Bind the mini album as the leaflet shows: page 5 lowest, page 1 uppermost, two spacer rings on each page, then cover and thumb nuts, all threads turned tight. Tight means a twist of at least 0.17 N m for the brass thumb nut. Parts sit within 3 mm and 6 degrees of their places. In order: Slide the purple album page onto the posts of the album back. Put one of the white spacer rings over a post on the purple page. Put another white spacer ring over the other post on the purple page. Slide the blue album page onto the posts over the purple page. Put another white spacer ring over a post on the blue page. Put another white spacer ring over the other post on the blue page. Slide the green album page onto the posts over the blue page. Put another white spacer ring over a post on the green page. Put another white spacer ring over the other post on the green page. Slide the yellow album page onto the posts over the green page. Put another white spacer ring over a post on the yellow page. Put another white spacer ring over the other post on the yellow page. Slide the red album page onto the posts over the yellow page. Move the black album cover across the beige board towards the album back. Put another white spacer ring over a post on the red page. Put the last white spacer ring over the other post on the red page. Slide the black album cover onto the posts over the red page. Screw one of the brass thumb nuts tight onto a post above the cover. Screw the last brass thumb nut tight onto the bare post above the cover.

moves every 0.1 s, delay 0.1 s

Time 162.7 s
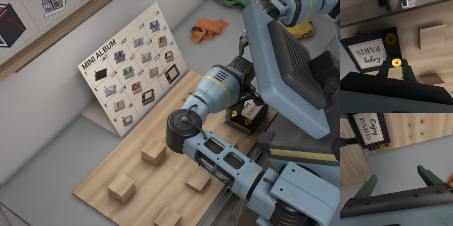C549 R572767543500600501418500557110e645721569 L552789499500600500421500439031e506733438

L500499500501442500500
L500499500501441500500e500495499
L500500500501441500500
L500500500501442500500
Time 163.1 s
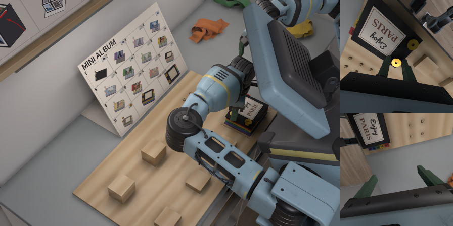C549 R572767543500600501418500557110e645721569 L552788499500600500497500400031e506732438

L500501500501442500500e500497500
L500500500501441500500
L500500500501441500500e501496501
L500499500501441500500
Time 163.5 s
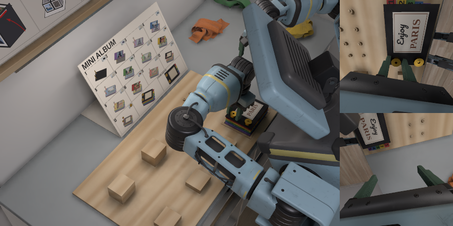C549 R572767543500600501418500557110e645721569 L552789499500600500576500435031e506731438

L500500500501442500500e500495499
L500500500501442500500
L500500500501441500500e501493500
L500501500501441500500
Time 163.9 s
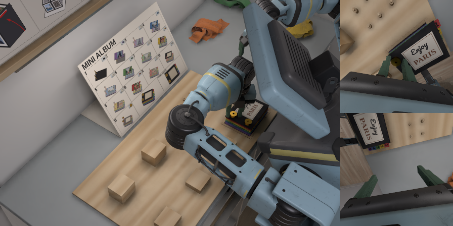C549 R572767543500600501418500557110e645721569 L552789499500600500598500518031e506729438

L500500500501442500500
L500500500501442500500e501494500
L500500500501441500500
L500500500502441500500
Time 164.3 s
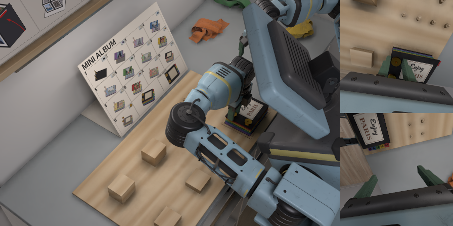C549 R572767543500600501418500557110e645721569 L552788499500600500537500593031e507726438

L500500500501442500500e502493500
L499500500501442500500
L500500500501449500484
L500500499500491500500e500497499
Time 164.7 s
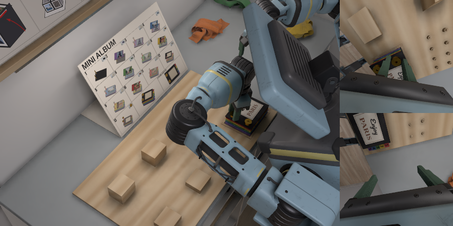C549 R573767543500600501418500557110e645721569 L552789499500600500463500593031e507723438

L500500500500535500500
L500500500499555500500
L500500500499558500500
L500500500499559500500e499505500
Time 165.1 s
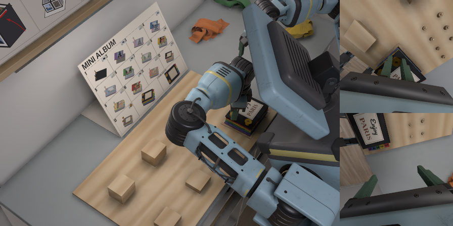C549 R572767543500600501418500557110e645721569 L552789499500600500511500599022e507725438

L501500500498559500500
L501500500498558500500
L501500500499558500500e500505501
L501500500499559500500
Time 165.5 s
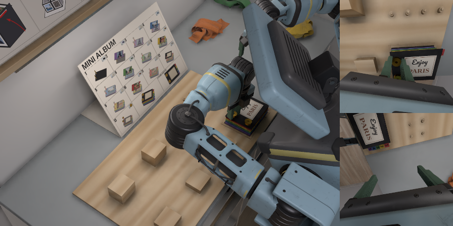C549 R572767543500600501418500557110e645721569 L552789499500600500584500554022e506728438

L501500500498559500500
L501500500498559501500e501504502
L501500500499559500500
L501500501499559500500e500502500
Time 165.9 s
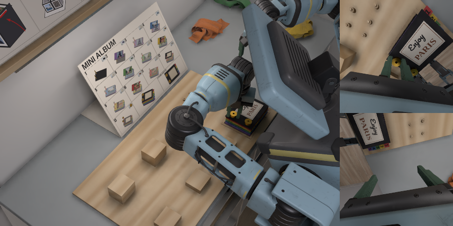C549 R572767543500600500418500557110e645722569 L552789499500600500595500468022e506730438

L501500501499558500500
L501500500499558500500
L501501500499559500500e499503499
L501500500499559500500
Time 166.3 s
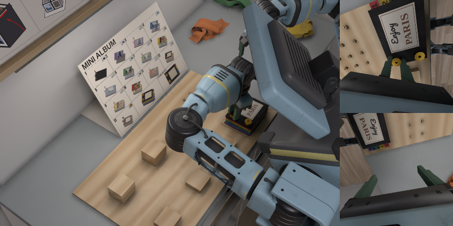C549 R572767543500600501418500557110e645721569 L552789499500600500535500406022e506731438

L502500500499558500500
L501500500498558500500
L501500500498559500500e501502502
L501500500498559500500
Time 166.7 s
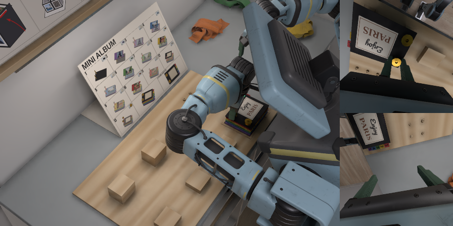C549 R572767543500600501418500557110e645721569 L552789499500600500449500414022e506733438

L501500500499559500500e500501500
L501500500499559500500
L501500500499559500500
L501500500499558500500e500501500
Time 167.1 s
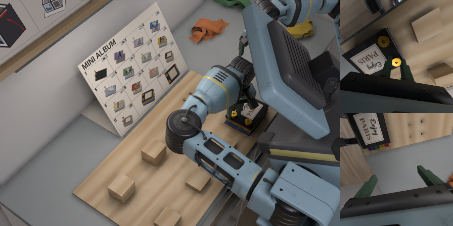C549 R572767543500600501418500557110e645721569 L552789499500600500401500486022e506734438

L501500500499554500500
L501500500499534501500
L501500500499512500500
L501500500500502500500
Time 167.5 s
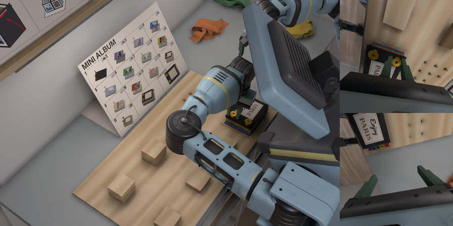C549 R572767543500600501418500557110e645721569 L552789499500600500412500547022e506734438

hold
hold
L501500500500475500510
L500500500501450500508e500497500
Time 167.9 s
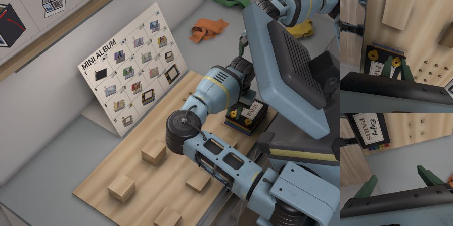C549 R572767543500600501418500557110e645721569 L552789499500600500410500543023e506734438

L500500500501441500500
L500500499501441500500
L500500500501442500500e501496501
L500500500501442500500
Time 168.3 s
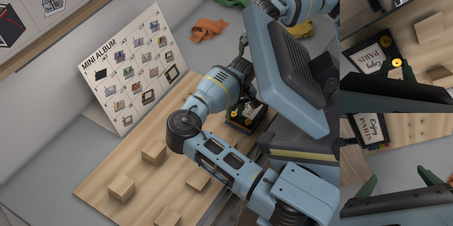C549 R572767543500600501418500557110e645721569 L552789499500600500414500449030e506733438

L500499500501441500500
L500499500501441500500e499496498
L500500500501442500500
L500500500501442500500
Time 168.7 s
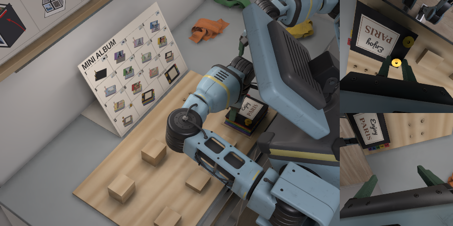C549 R572767543500600501418500557110e645721569 L552788499500600500475500403030e506732438

L500501500501441500500e501496501
L499500501501441500500
L500500500501441500500
L500499500501442500500e500494499
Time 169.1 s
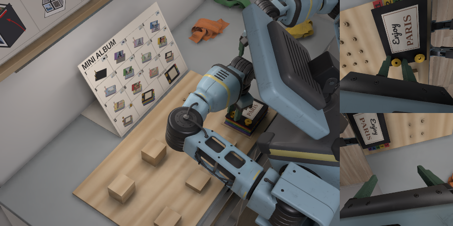C549 R573767543500600501418500557110e645721569 L552789499500600500560500420030e506731438

L500500500501442500500
L500500500501441500500
L500501500501441500500e500495499
L500500500501442500500
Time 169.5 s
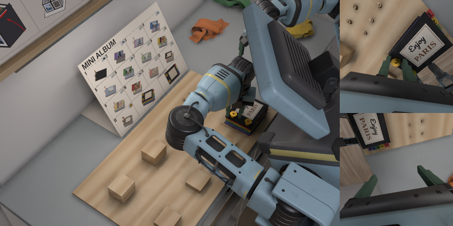C549 R573767543500600501418500557110e645721569 L552789499500600500600500497030e506730438

L500500500501442500500
L500500500501441500500e500494499
L500500500501441500500
L500500500501442500500
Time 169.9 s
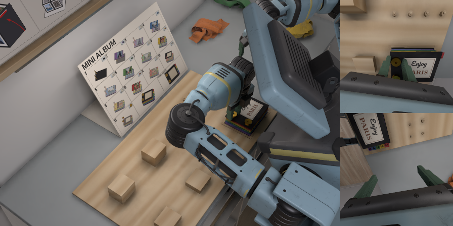C549 R572767543500600500418500557110e645721569 L552789499500600500566500576030e507727438

L500500500502442500500e500493500
L500500500502441500500
L500499499501441500500e501492499
L500500500501450500484
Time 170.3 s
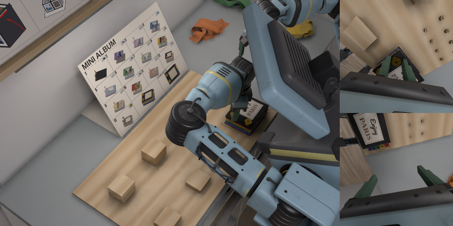C549 R573767543500600501418500557110e645721569 L552789499500600500482500598030e507725438

L499500500500491500500
L500501500499535500500
L500501500499555500500e499505501
L500501500499559500500
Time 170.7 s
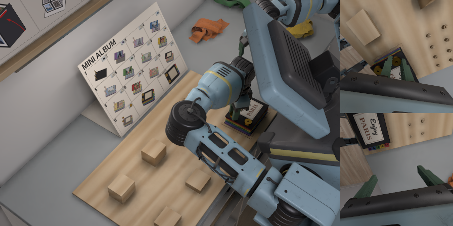C549 R572767543500600501418500557110e645721569 L552789499500600500488500599022e507725438

L500501500498559500500
L500501500498558500500e500505501
L500501500498559500500
L500500501499559500500
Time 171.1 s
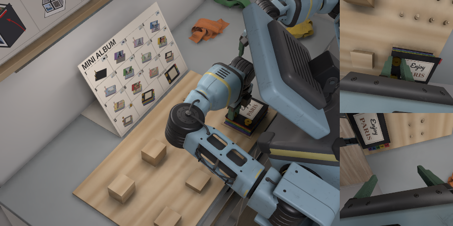C549 R572767543500600501418500557110e645721569 L552789499500600500578500563022e506727438

L501500501499558500500
L501500501499559500500e501504502
L501501501499559500500
L501500501499559500500
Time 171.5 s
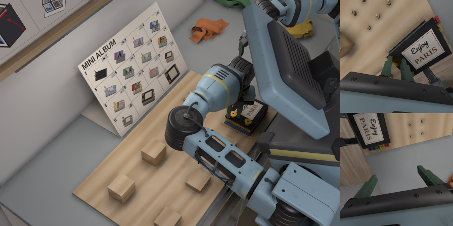C549 R572767543500600501418500557110e645721569 L552789499500600500599500490022e506729438

L502500501499559500500e500502500
L502501501499559500500
L502500501499558500500
L502500501499558500500e501504502
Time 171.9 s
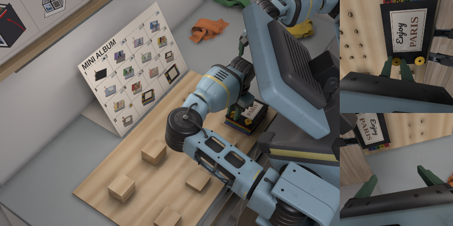C549 R572767543500600501418500557110e645721569 L552789499500600500555500416022e506731438

L502501501499559500500
L502500501499559500500e500502500
L502500500499559500500
L502501500498559500500
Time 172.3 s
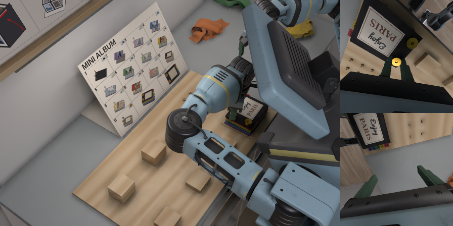C549 R572767543500600501418500557110e645721569 L552789499500600500470500405022e506732438

L502501500498559500500e500502500
L502500500498559500500
L502500500499559500500
L502500500499559500500e500500500
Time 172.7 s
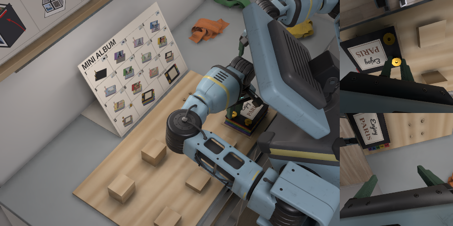C549 R572767543500600501418500557110e645721569 L552789499500600500407500464022e506733438

L501500500498559500500
L501500500498554500500
L501500500499534500500
hold
